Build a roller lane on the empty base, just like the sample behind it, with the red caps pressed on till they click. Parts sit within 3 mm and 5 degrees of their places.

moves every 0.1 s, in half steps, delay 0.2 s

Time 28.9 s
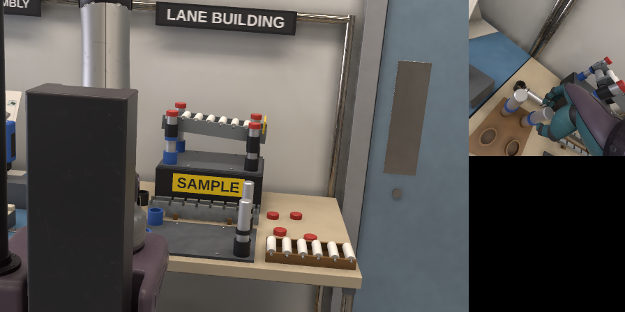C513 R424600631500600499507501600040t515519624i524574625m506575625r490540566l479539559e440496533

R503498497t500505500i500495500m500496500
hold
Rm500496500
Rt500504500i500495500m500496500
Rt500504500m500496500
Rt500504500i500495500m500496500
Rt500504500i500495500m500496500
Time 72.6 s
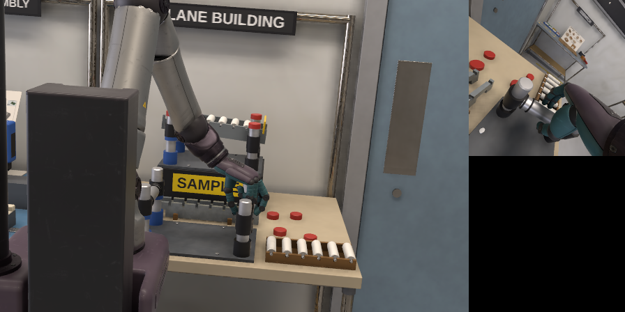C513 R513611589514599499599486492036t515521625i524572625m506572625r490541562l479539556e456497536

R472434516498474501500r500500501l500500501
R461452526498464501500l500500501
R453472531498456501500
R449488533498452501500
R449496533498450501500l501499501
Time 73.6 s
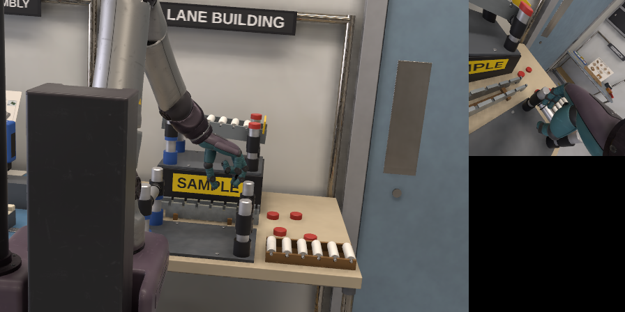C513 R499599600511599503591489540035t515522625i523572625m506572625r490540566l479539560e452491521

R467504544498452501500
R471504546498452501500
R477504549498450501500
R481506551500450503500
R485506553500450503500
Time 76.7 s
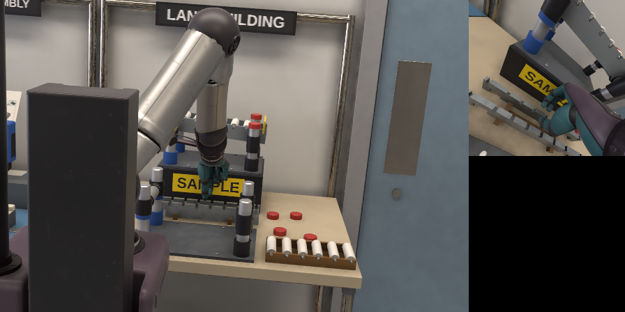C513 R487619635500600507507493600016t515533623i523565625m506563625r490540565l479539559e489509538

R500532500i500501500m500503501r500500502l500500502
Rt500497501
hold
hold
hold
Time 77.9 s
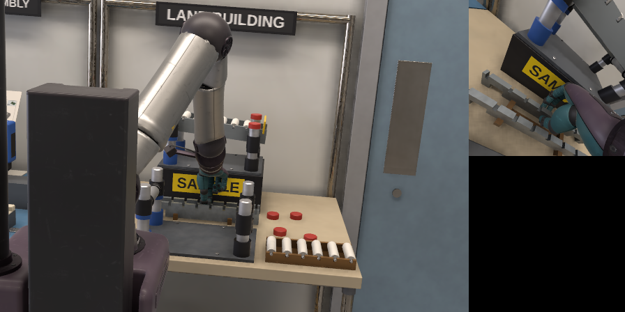C513 R487626637501600507507493600009t515535624i523560625m506559625r490540566l478539560e486511545

Rt500506498i500499499m500497498l501500499
Rt501510496i499496498m499494497r500500497l501500497
Rt501512496i499495498m499493497
R499486498r500500497
R500466500t501510497r500500497l501500498
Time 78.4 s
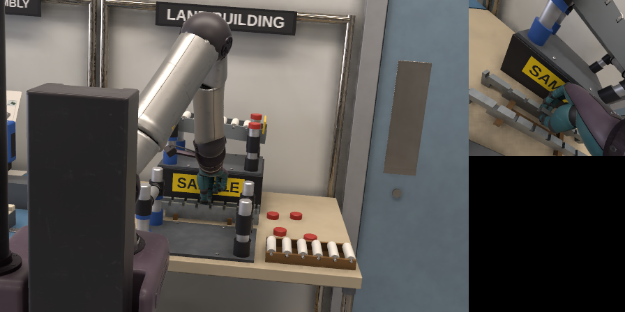C513 R487626637501600507507493600006t515537624i524558625m506558625r490540565l479539559e486511545

R500438500l501501498
R502410499r500500497l501500498e537484436
R499386490m500494498r500500497l500500498e538478422
R500370479e533474407
R497364460501500502500m500495498r500501498l500500498
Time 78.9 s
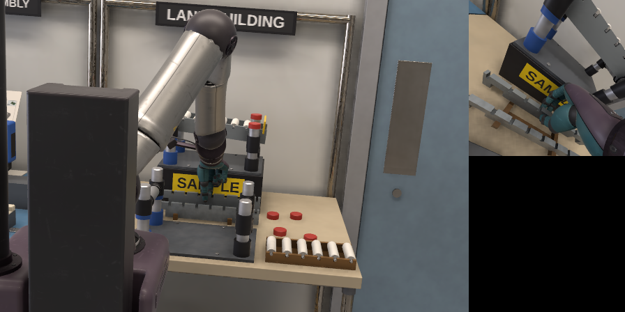C513 R487619637501600507507493600006t515537624i524558625m506557625r490540561l479540555e489510540

R497370439500500503500
R495384415500500506500
R495402393500498506500r499501499l500501499
R494422378499498508500
R495442369499498508500e486482359
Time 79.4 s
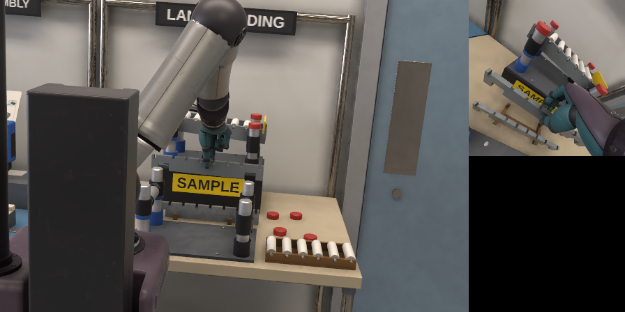C513 R487593629500600508507492599006t515537624i524558625m506557625r491540558l479540553e492503519

R494482378r500501499l500501499e491492380
R496534400500500506500e500502423
R495572433
R497582463r500502499
R498564483
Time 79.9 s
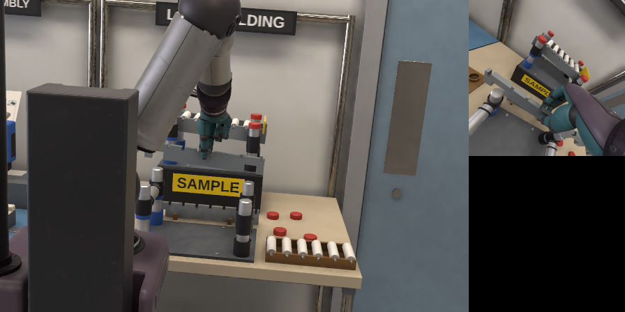C513 R486586604496600508507492599006t515537624i524558625m506557625r490542556l478541551e489499492

R499536493498500501500
R500514497
hold
hold
hold
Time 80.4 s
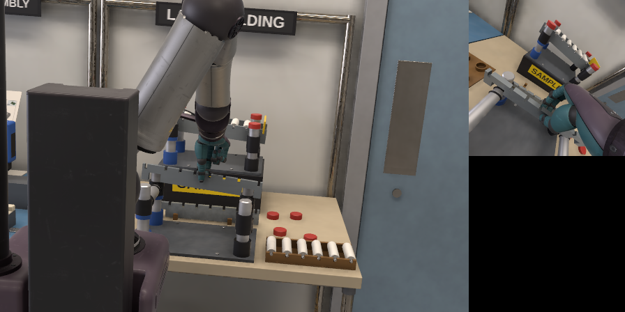C513 R486596601494600507507493600006t515537624i524558625m506557625r490543556l478541551e490499495

R500504506500496500500
R501512510500494500500
R499520511500492500500
R499522508
R498522504500496500500
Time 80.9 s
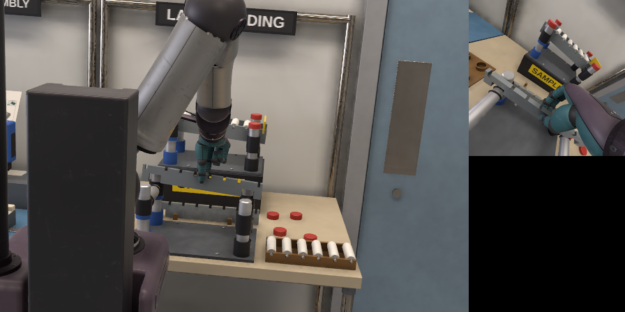C513 R486597601494600507506493600006t515537624i524558625m506557625r490543556l478541551e492500496

R500520503
R498514501
hold
R499500498
hold
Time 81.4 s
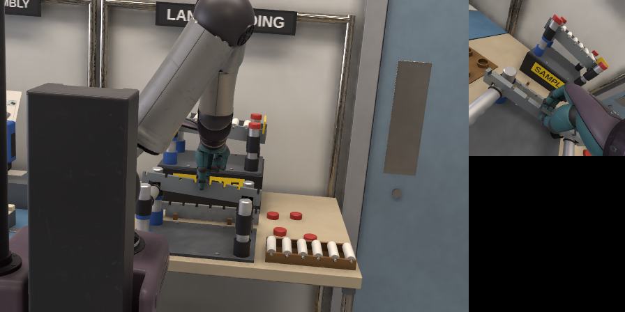C513 R486602603494600506503494600006t515537624i524558625m506557625r490543556l478541551e495501500

hold
R499506498
R499514498
R499514498
hold
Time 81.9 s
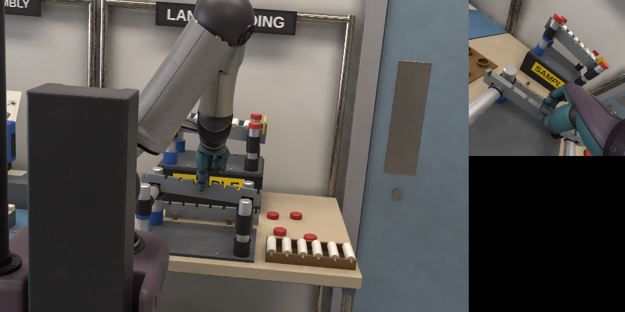C513 R486603603494600507503494600006t515537624i524558625m506557625r490543556l478541551e495501501

Rt500511496
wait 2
Rt500505498i500498499m500497499
Rt500500501i500499500m500499500
Rt500498500i500502500m500502500
Rt500496500i500504500m500505500
Rt500493500i500508500m500508500r500499502l500499501
Rt500494500i500506500m500506500r500496504l501497503
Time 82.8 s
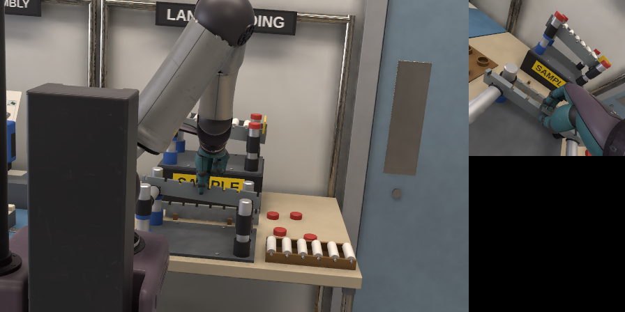C513 R486604603494600507503494600009t515535625i524559625m506558625r490543556l478541551e495501501

Ri500503500r500499505l501498505
Rr500499503
R500488497r500501504l500500502
R500466497l500501503
R501450513r500501503
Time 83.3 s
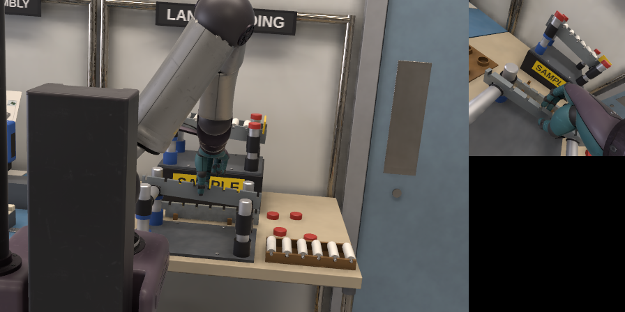C513 R486604603494600507503494600021t515529624i524565625m506565625r490541561l479539556e495501501

R501448541500502497500r500500502l500500503
R502468575500504494500
R502504599501506492500r500499501
R501540605501506492500r500499501
R502570597501504492500
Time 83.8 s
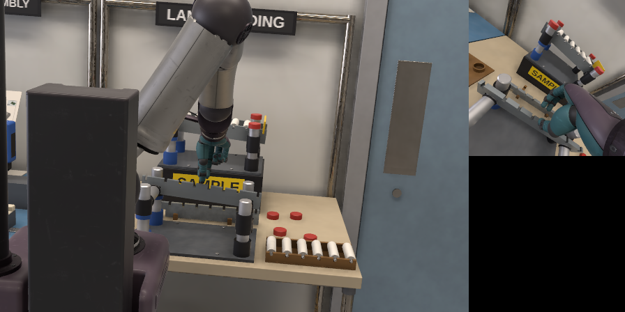C513 R486597608495600507503493600022t515529624i524565625m506565625r490541565l478539559e493501502

R501592574r500499501
R501604547502502496500
R501602523
R501590507
R500572500
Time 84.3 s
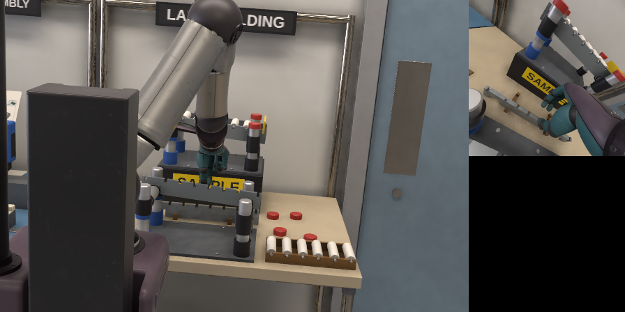C513 R487613626499600506506494600022t515529624i524565625m506565625r490540566l478539559e488505531

R500552497
R500534497
hold
hold
hold
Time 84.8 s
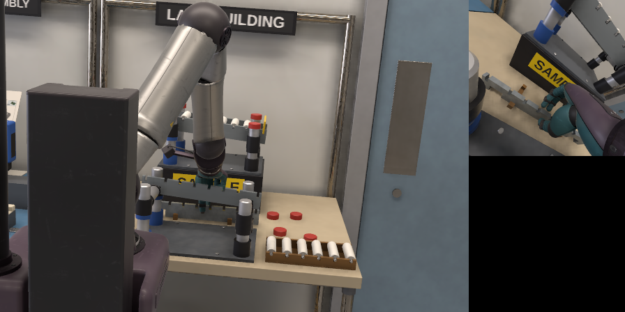C513 R487625627500600507506493600022t515529624i524565625m506565625r490540566l478539559e485507539

hold
Rt500505500i500496500m500495500
hold
Rt500505500i500496500m500495500
Rt500505500i500496500m500495500
Rt500504500i500496500m500495500
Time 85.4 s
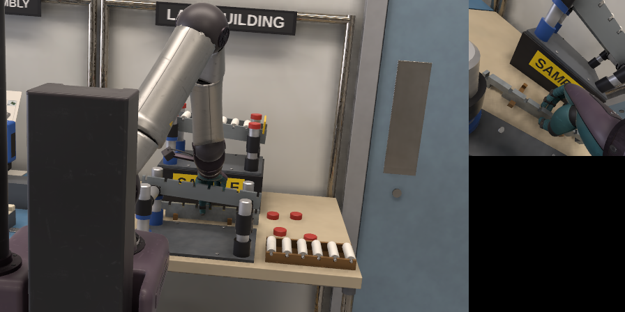C513 R487626627500600507506493600014t515533624i524562625m506561625r490540566l478539559e484507540

Rt500504500i500496500m500494500
Rt500500499i500496500m500499499
Rt500502499i499500500m500498499
Rt500507498i499499499m500496498r500500499
Rt501512497i499497499m500494498r500500497l501500497
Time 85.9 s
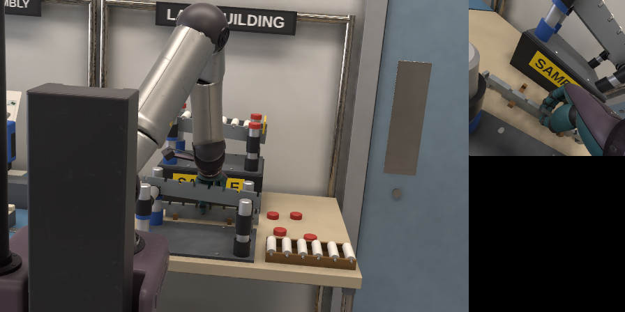C513 R487626627500600507506493600007t515535625i524558625m506557626r490540566l478539559e484507540

R499496498t501513496i499495498m499493497
R499478498r500500497
R499456498r500500497l501501498
R502426499r500500497l501501498
R502400499r500500497l500500498
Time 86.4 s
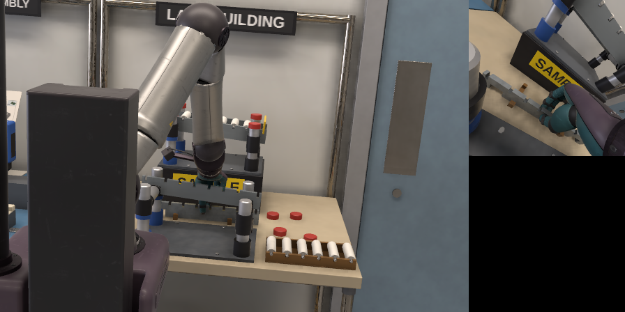C513 R486625627500600507506493600006t515537624i523558625m506557626r490540563l479539557e485507538

R500380497r500500497l500500498e534480412
R500364494e529480406
R498360483r500501498l500501498e521480402
R500362466
R496382435500500503500
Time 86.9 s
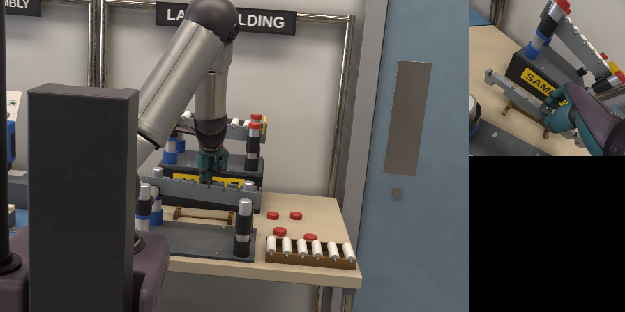C513 R487607627500600507506493600005t515537624i523558625m506557626r491540559l479540553e489503525

R495408406500498506500r499501499l500501499
R491446380
R492478372500498506500
R493498392500500506500t500511497r500501499
R494506423
